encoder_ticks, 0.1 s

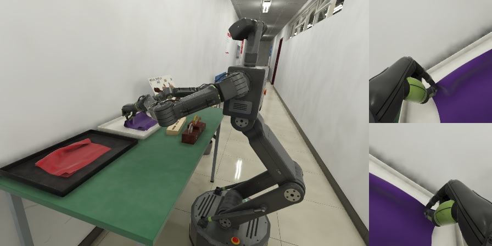R joints 64 15 -72 67 23 -41 57, 693 -5 841, 34 21 -91, 91 18 38, 0, tips 16 40 123, 16 54 125, 7 45 63, -10 43 56, -22 42 51. L joints 61 38 -71 85 19 -48 70, 669 184 840, 38 -11 -92, -93 -8 -37, 0, tips 16 -39 123, 16 -55 125, 7 -45 63, -10 -43 56, -22 -42 51. Torso joints 359. Base. Camera -123 1083 1235, 39 -86 -33, -90 -43 6
2780,2224,1233,2814,2306,1583,2699,0,16,40,123,16,54,125,7,45,63,-10,43,56,-22,42,51,2739,2482,1245,3018,2260,1500,2842,0,16,-39,123,16,-55,125,7,-45,63,-10,-43,56,-22,-42,51,359,0,0,2048

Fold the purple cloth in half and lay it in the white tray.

2779,2170,1229,2679,2293,1676,2681,0,16,48,120,18,44,121,6,45,63,-10,43,56,-21,41,52,2737,2441,1232,2916,2225,1573,2852,0,16,-49,120,18,-44,121,7,-45,64,-10,-43,56,-22,-42,51,359,0,0,2048
